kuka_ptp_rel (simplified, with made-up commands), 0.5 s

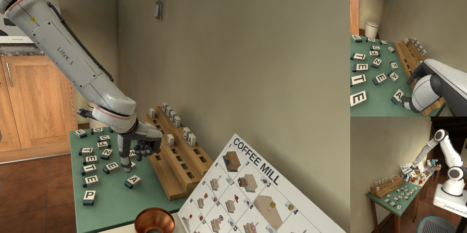R joints 23 28 113 -108 -48 80, 589 -72 92, -2 3 -100, 73 69 1, 24, tips 22 34 177, 22 98 178, 9 61 105, -14 57 94, -30 56 85. Torso joints 518. Base. Camera 423 -747 620, 36 81 -46, 93 -36 8

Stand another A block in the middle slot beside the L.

PTP_REL {A1 -5.03, A2 18.60, A3 -31.18, A4 -11.55, A5 -38.81, A6 13.48}
GRIP(17.1)
SET_thumb({thumb_x 0.2, thumb_y 5.5, thumb_z -1.1})
SET_index({index_x 1.0, index_y -3.7, index_z -1.0})
SET_middle({middle_x 0.1, middle_y -0.1, middle_z -1.1})
SET_ring({ring_x 0.0, ring_y 0.0, ring_z -1.0})
SET_little({little_x -0.5, little_y -0.1, little_z -1.0})
